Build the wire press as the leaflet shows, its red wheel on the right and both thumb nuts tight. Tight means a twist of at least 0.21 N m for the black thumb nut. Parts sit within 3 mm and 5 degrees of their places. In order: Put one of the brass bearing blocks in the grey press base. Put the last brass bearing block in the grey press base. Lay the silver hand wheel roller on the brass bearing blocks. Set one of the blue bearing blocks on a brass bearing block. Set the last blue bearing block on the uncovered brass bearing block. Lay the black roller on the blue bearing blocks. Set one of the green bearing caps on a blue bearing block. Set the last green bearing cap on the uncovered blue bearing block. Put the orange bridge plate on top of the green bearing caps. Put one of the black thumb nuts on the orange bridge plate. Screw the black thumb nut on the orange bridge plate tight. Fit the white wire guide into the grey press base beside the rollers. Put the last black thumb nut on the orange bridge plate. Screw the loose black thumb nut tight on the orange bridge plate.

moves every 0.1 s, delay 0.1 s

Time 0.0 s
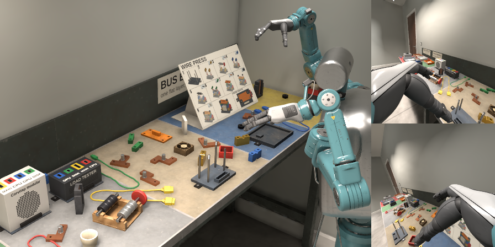C526 R590650756467552421406479525096t515488623i521606624m504606625e654698806 L559674610448567553580517557096t515512623i521394624m504394625e622708563

hold
B500503500
B502510499
B504521497
B506532496
B507541495
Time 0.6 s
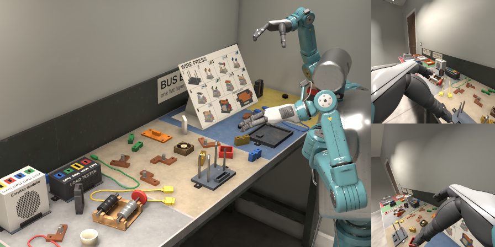C526 R586650753467551421406479526096t515488623i521606624m504606625e651698803 L555674606448567554581517557096t515512623i521394624m504394625e619708560

B508549494
B509556493
B511561492
B512564492
B512565492
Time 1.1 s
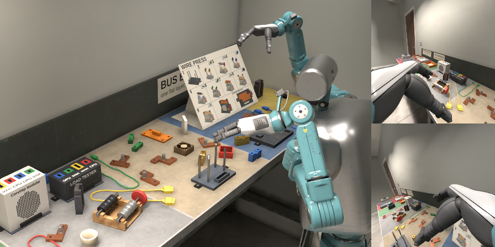C526 R568650733465552422406479528096t515488623i521606624m504606625e635698783 L532674588450567555582517554096t515512623i521394624m504394625e597708541

B511565491
B511563491
B511560492
B510555494
B508549494
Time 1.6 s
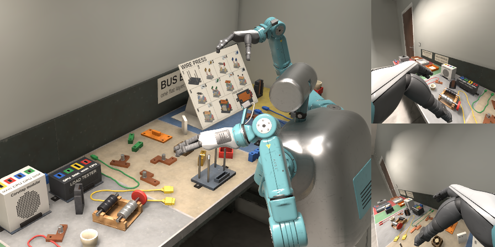C526 R545651712462552423407479531096t515488623i521606624m504606625e614698759 L505674567452567557584517552096t515512623i521394624m504394625e568708519

B507541495
B505532496
B504522497
B502511498
hold
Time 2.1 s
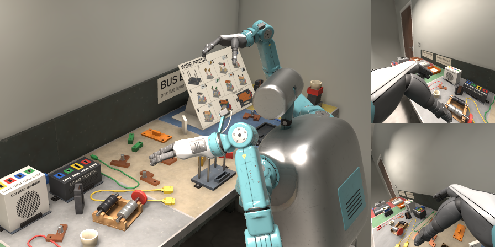C526 R532650700461552424408479533096t515488623i521606624m504606625e600698745 L490674556453567557585517550096t515512623i521394624m504394625e550708505

hold
hold
hold
hold
hold
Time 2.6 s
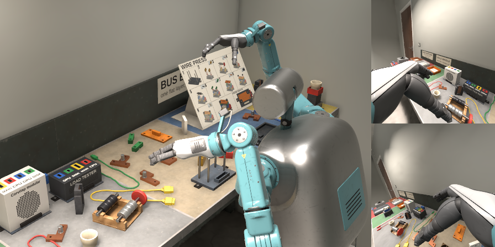C526 R533650700461552424408479533096t515488623i521606624m504606625e600698745 L491674557453567557585517550096t515512623i521394624m504394625e550708505

hold
R501496499 L501497499e504496499
R502491499e505490498 L501492499e509490498
R502484498e507483497 L502485499e512483496
R502480499e507479495 L502481499e512477496
R501475499501500501500e506475494 L501476499501500501500e510473495
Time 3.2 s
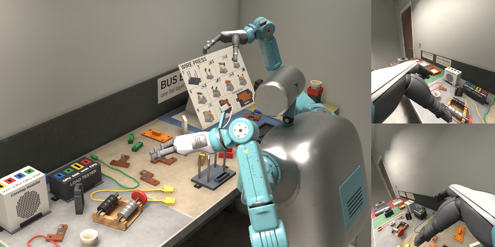C526 R533646700461552424408479533096t515488623i521606624m504606625e602694744 L491669556453567557585517550096t515512623i521394624m504394625e553704504

R501474499e506474493 L501474499e508471495
R500477499e506476494 L500476499e507472495
R500480500e506478494 L500479500e506474495
R500480501e506478494 L500480501e505474495
R500478500e506477494 L500479500e505473495
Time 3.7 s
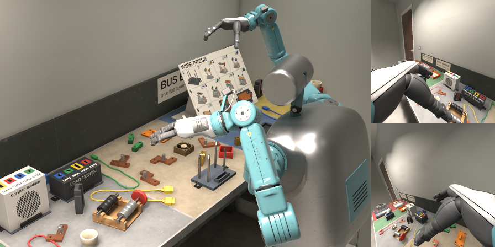C526 R534633700461552424408478533096t515488623i521606624m504606625e605681741 L492657556452566558585517551096t515512623i521394624m504394625e557689502

R500478500e505477494 L500478500e505473495
R499479500e505478494 L500479500e504474495
R500477500e505476494 L500477500e504472495
R500476500e506475494 L500477500e504471495
R500478500e506476494 L500477500500500500500e504471495
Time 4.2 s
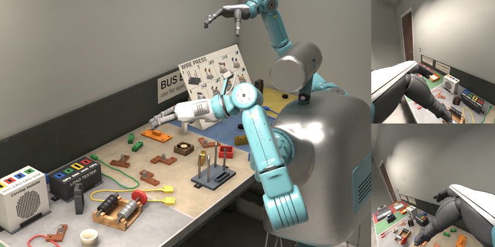C526 R534621699461552424408478532096t515488623i521606624m504606625e607669738 L492645556452566558585517551096t515512623i521394624m504394625e559675499

R499478501e505476494 L499477501e504471496
R499479501e504476495 L499478501e503472496
R499479501e504476495 L499478500e503473496
R499478501e504476495 L500478500e503472496
R499477501499500500500e504475495 L500477501e504471496
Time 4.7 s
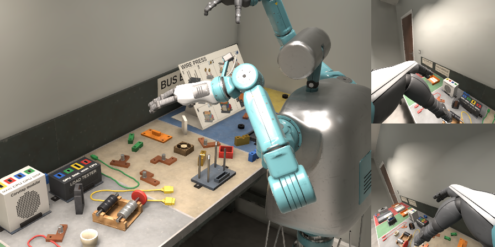C526 R533610700461552424408478532096t515488623i521606624m504606625e610656735 L491633556452566558585517551096t515512623i521394624m504394625e561660497

R499478501e505476495 L499478501e504471497
R499482501e505478496 L499481501e505474497
R499488501e505483497 L499487501e505478497
R499493501500500499500e503490498 L499493501499500499500e504485498
R499497501 Le503492500
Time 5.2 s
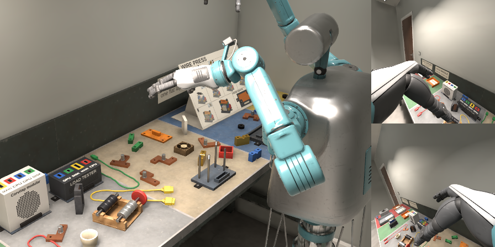C526 R533601700461552424408479532096t515488623i521606624m504606625e612645732 L491624557452566558585517551096t515512623i521394624m504394625e563647495

L499499500500500500500
R499499500
hold
R501499499
L500500500t500499500i500501500m500502500
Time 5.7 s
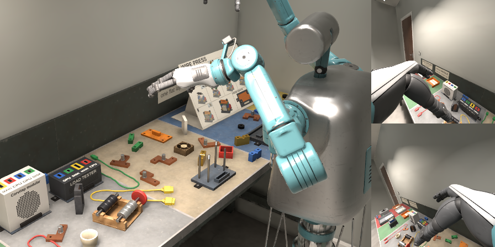C526 R533601700462552424408479532096t515488623i521606624m504606625e612644732 L491624557452567557585517551096t515512623i521394624m504394625e564645495

L500501503500502500500t500493501i500507501m500507500
L501503506499504499500t500489501i500512501m500512500
L501506512499507498500t500492501i500507501m500511500
L502509518498511498500t500494500i500505500m500505500
L502512524498515497500t500497500
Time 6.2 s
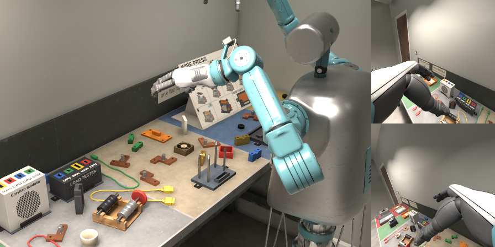C526 R533601700462552424408479532096t515488623i521606624m504606625e612644732 L491626560458568560588516544081t515502624i521405626m504406625e563645495

L502515528498518497500t500488501i500508501m500503500
L502516530497519497500t500498500i500499500m500501500
L503517530496519497500t500501500i500499500m500501500
L503518530496519497500i500498499
L502518529497519497500
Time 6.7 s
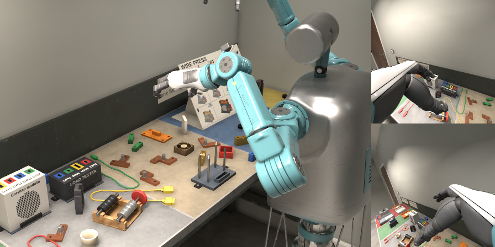C526 R533601700462552424408479532096t515488623i521606624m504606625e612644732 L494634575482573565598513513074t515497625i521407626m504408625e553648495

L502518529497519498500
L502519529496519498500
L503520529496519498500
L502520529496519499500
L502520528496519499500
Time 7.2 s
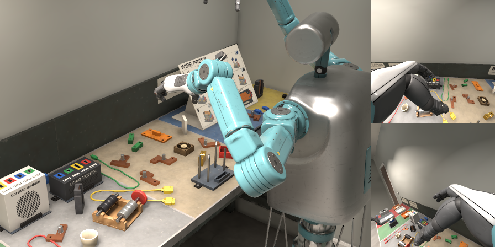C526 R533601700462552424408479533096t515488623i521606624m504606625e612644732 L496644590507578562597509478075t515498625i521408625m504408625e542650498

L502520528495518499500
L502521528496518500500
L503521528496519500500
L503521527496519500500
L503522527496519500500
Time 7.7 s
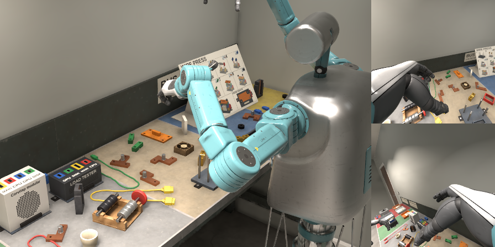C526 R533601700462552424408479533096t515488623i521606624m504606625e612644732 L498655605527582550584505446075t515498625i521408625m504408625e528650504

L502522528496519501500
L503522527496518502500
L503521525496517502500
L503520523496516501500
L502516518497513501500
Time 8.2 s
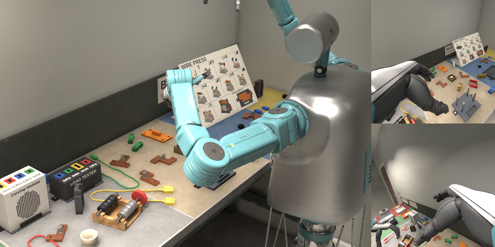C526 R533601700462552424408479533096t515488623i521606624m504606625e612643732 L500667618539586532562501421075t515498625i521408625m504408625e513654516

L501511513498509501500
L501506507499505501500
hold
hold
hold
hold
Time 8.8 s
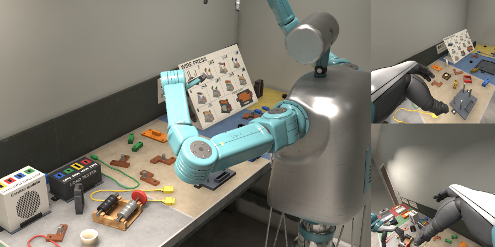C526 R533601700462552424408479532096t515488623i521606624m504606625e612643732 L501671622541588525552500415075t515498625i521408625m504408625e506657523

R501499499498500500500
R502497497495499501500
R505495495491497501500e505504503
R507492493487496501500e507504504
R510489491483495501500e507508504 Le500498500
R513487490479493500500e507511504
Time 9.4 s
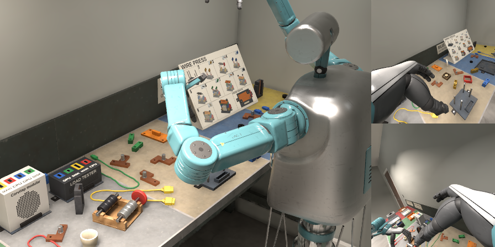C526 R535598698464542417407482532096t515488623i521606624m504606625e614645733 L501671622541588525552500415075t515498625i521408625m504408625e506657523

R517483490474491500500e509512505
R521480492470490499500e512514506
R524478496466488497500e513515506
R527475500462486495500e516516506
R528474506459485492500e515518505
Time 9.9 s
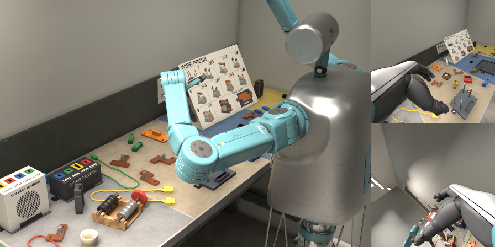C526 R544587693479498402402496522096t515488623i521606624m504606625e619651736 L501671622541588525552500415075t515498625i521408625m504408625e507657523

R528474513456483490500e518517505
R527475520453481488500e521516505
R524478528451479485500e522517504
R520483535449477482500e521518503
R514491542447475480500e523517502
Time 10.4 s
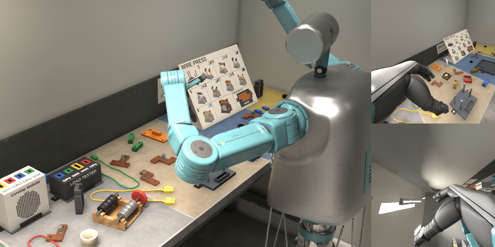C526 R559571702498428431403519483096t515488623i521606624m504606625e629660738 L501671622541588525552500415075t515498625i521408625m504408625e507657523

R507501547445474478500e525516501
R499511549443474477500e526514500
R492523547443474475500
R486536544442475474500
R483549538441476473500
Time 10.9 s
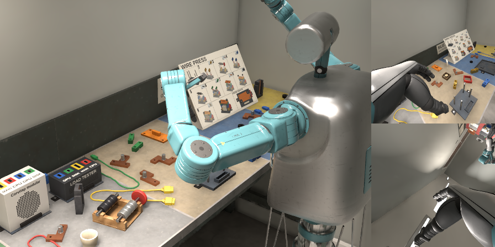C526 R561573729474405518431505428096t515488623i521606624m504606625e642667739 L501671622541588525552500415075t515498625i521408625m504408625e507657523

R481560530441477472500
R482569521440480472500e524504496
R486576512440483471500e521504496
R491580503440485471500
R498580495440489471500
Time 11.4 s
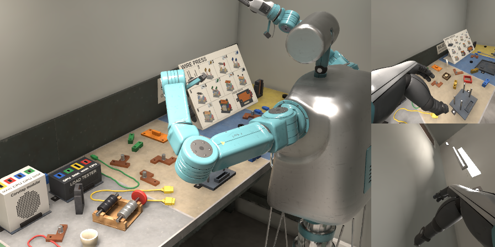C526 R551608745425484565450449430096t515488623i521606624m504606625e655670737 L501671622541588525552500415075t515498625i521408625m504408625e507657523

R506576487441493470500
R513571481444496470500
R519563477447499471500e511498497
R523554474451502472500e507500498
R525544474456504473500e505499499
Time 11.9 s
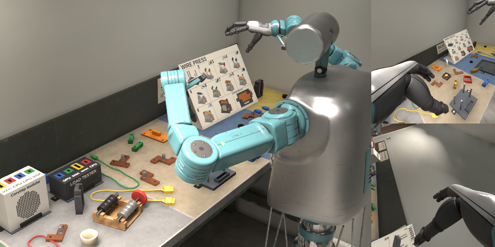C526 R555650736436573523424436489096t515488623i521606624m504606625e664669735 L501671622541588525552500415075t515498625i521408625m504408625e507657523

R526535475462505475500e505498499
R526526477468505477500e505498499
R524520480474504480500e503498499
R520515483479504483500e502499499
R516510487484503486500e501499500
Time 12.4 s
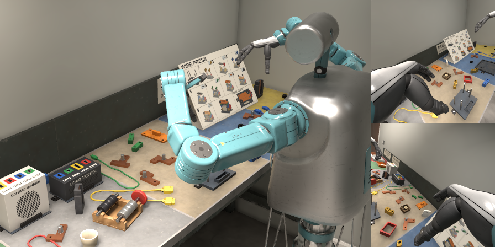C526 R569668722472591470406479526096t515488623i521606624m504606625e667668734 L501671622541588525552500415075t515498625i521408625m504408625e507657523

R513507490489502489500e501499500
R509504494493502493500e500500500
hold
R501500500499500499500
hold
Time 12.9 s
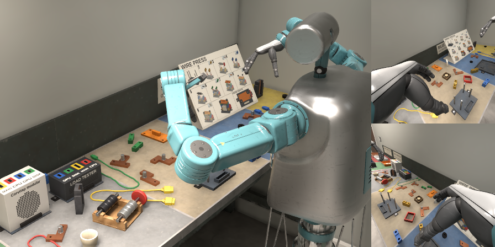C526 R575671716485588454405500532096t515488623i521606624m504606625e668668734 L501671622541588525552500415075t515498625i521408625m504408625e507657523

hold
hold
hold
R500495499e501496499 L500495499e501497500
R500488499e500491498 L500487499e500492500
R501480499500500501500e499484498 L501479499e500486502
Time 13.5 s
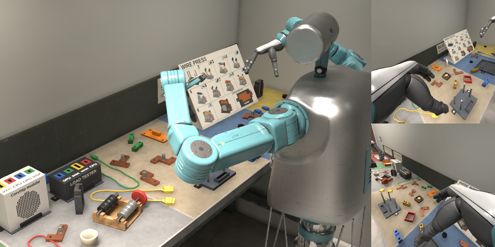C526 R575670716485587454405500532096t515488623i521606624m504606625e667668734 L501670622541588525552500415075t515498625i521408625m504408625e507657523

R501474499e496483499 L501475500e499486504
R500471500e494481500 L500472500e498486506
R499476501e496481499 L499476500e499485504
R500479500e497482499 L500479500e500485503
R500481500e498483498 L500481500e501486502
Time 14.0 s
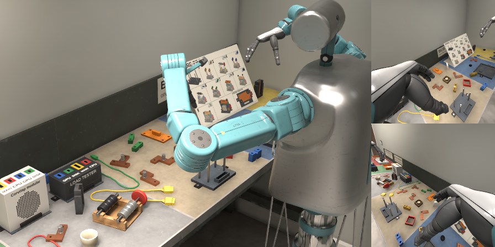C526 R576658716484587454405500532096t515488623i521606624m504606625e665659733 L501657622541587525552500415075t515498625i521408625m504408625e506649525

R500480500e499481498 L500480501e501485502
R499479500e499479498 L500479501e501484503
R500478500e498479498 L500478500e500484503
R500480501e499481498 L500480500e500485503
R499486501e501483498 L499486501e502487501
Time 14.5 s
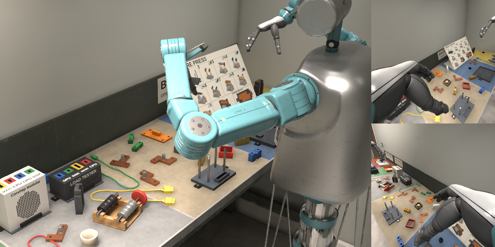C526 R576646716484587454405500532096t515488623i521606624m504606625e665648732 L501647622541587525552500415075t515498625i521408625m504408625e506641527

L499494501e501495501
Le500501502
hold
hold
hold
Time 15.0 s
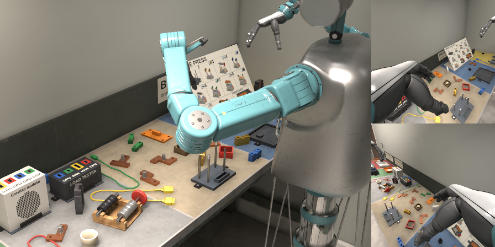C526 R575643716484587454405500532096t515488623i521606624m504606625e665644731 L501643622541587525552500415075t515498625i521408625m504408625e506638528

hold
R503504499
R506510499
R512519499499501500500
R517528499
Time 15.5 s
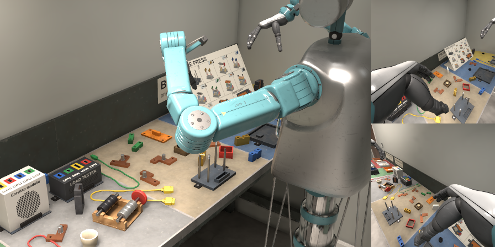C526 R577646716484587454405500532096t515488623i521606624m504606625e668644731 L501643622541587525552500415075t515498625i521408625m504408625e506638528

R521536497498501500500e552462482
R522539495498501500500e552432477
R523542496498502501500e539425476
R524546497498503501500
R524547500498503501500
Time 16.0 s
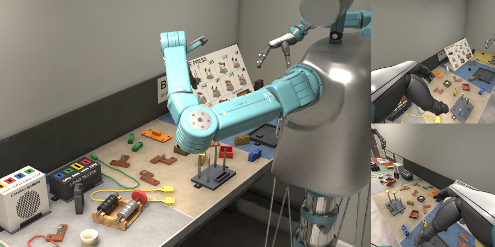C526 R588666714483586451406500534096t515488623i521606624m504606625e689622721 L501643622541587525552500415075t515498625i521408625m504408625e506638528

R524548499498502501500
R523549498498502501500
R523549497498502501500
R521547497498502500500
R519543498498502500500
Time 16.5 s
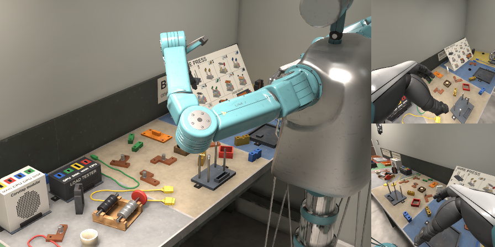C526 R600691713479583448407500538096t515488623i521606624m504606625e694616717 L501643622541588525552500415075t515498625i521408625m504408625e506638528

R515535498
R511525498
R507514499500500500500
hold
R501501500
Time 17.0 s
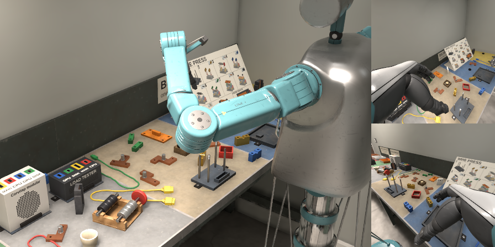C526 R606704712477582447408500540096t515488623i521606624m504606625e694622718 L501643622541588525552500415075t515498625i521408625m504408625e506638528

hold
hold
B501498500
B508490500
B518479499
B527468499
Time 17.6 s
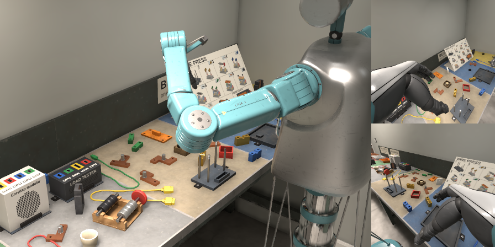C526 R606704714478582448408500540096t515488623i521606624m504606625e695622720 L501643624541587526552500415075t515498625i521408625m504408625e506638530

B532463499
B531464499
B525470499
B515482499
hold
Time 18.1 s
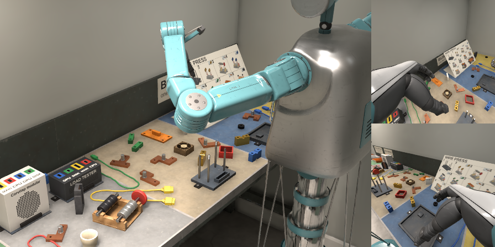C526 R605705739477582447408500540096t515488623i521606624m504606625e694622743 L500643650541588525552500414075t515498625i521408625m504408625e505638554

hold
hold
hold
hold
hold
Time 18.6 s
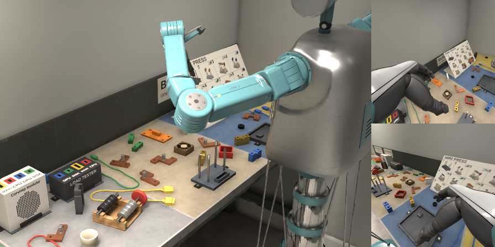C526 R605704739477582448408500540096t515488623i521606624m504606625e694622744 L500643650541588525552500414075t515498625i521408625m504408625e505638555

hold
hold
Lt500501500i500498500
Lt500505500i501494501m500497500
Lt500510499i502490500m501492500
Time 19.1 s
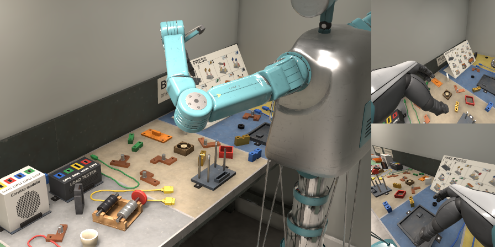C526 R605704739477582448408500540096t515488623i521606624m504606625e694622744 L500643650541588525552500414077t515499625i521407625m504408625e505638556

Lt500511498i502491499m502488500
Lt500509499i502493499m502489500
hold
hold
hold
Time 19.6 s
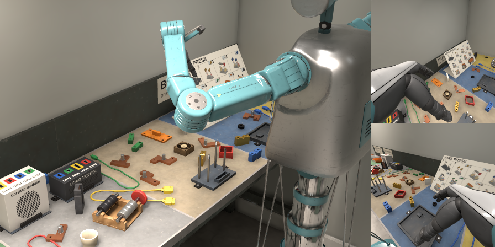C526 R605704739477582448408500540096t515488623i521606624m504606625e694622744 L500643650541588525552500414096t515512623i524395625m506394625e505638556

hold
L501505502500501500500t500494502i500502501m500502500
L502511505500503500500t500489502i500507501m500507500
L503521509500506500500t500491501i500512500m500512500
L504530513500508500500m500511500
L505540516500511501500t500497500i500502500m500505500
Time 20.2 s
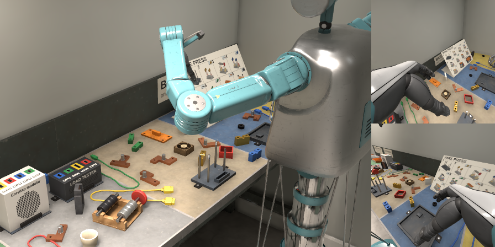C526 R605704739477582448408500540096t515488623i521606624m504606625e694622744 L501649652543588522547500412083t515502625i524406626m506403625e505640557

L506546518500513501500t500497500i500501500
L507550519499513501500t500487501i500506501m500505500
L507550519499513501500t500498500i500500499m500501500
L507550519500514501500t500491500i500503500m500506499
L506550518500514501500t500505500i500497500m500499500
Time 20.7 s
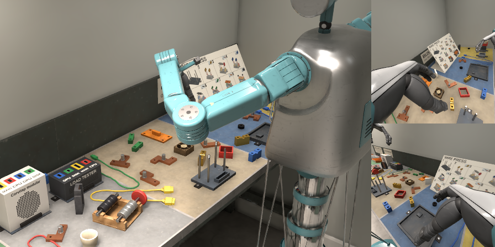C526 R605704739477582448408500540096t515488623i521606624m504606625e694622744 L504674661546588511525499403071t515495625i524410625m506408625e504652565

L506550518500513501500t500504499
L506550517500513501500i500498500
L506551517500513501500
L506551517500513502500t500501500
L506551516500513502500
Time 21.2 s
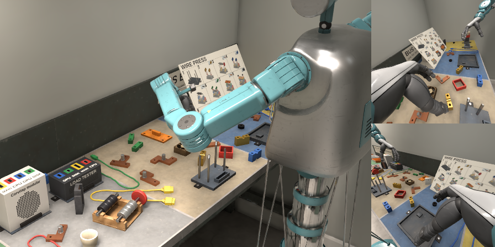C526 R605704739477582448408500540096t515488623i521606624m504606625e694622744 L508700670546589500501500400075t515498624i524408626m506408625e506665577

L506550515501513501500
L506546514501513501500
L505541513500511501500
L503532510500508502500
L502521507500505501500
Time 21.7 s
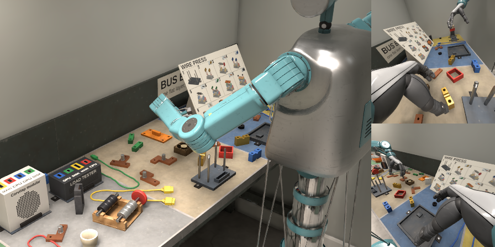C526 R605704739477582448408500540096t515488623i521606624m504606625e694622744 L511724677544589491479500402076t515499624i524408626m506408625e510675593

L501511503500503501500
hold
hold
hold
hold
L501503500
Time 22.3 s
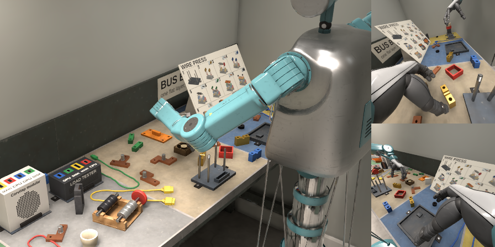C526 R605704739477582448408500540096t515488623i521606624m504606625e694622744 L511728678542590489475500403076t515499624i524408626m506408625e511676597

L503509499
L507517498e503504498
L510522498
L512525497500499500500
L511524497
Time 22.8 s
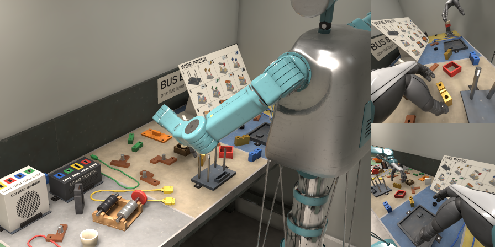C526 R605704739477582448408500540096t515488623i521606624m504606625e694622744 L514735678543590489475500403076t515499624i524408626m506408625e513678597

L508518498
L505510499
L502505499
hold
L500500500
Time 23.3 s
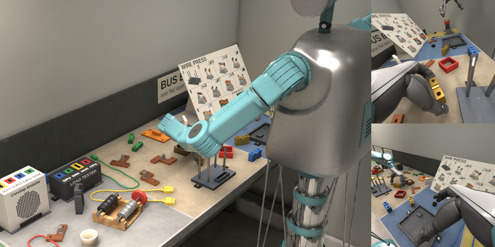C526 R605704739477582448408500540096t515488623i521606624m504606625e694622744 L517742677543590489476500403076t515499624i524408626m506408625e515681596

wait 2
Lt500495500i500504500m500505500
hold
Lt500495500i500504500m500505500
Lt500495500i500504500m500505500
Lt500495500i500504500m500505500
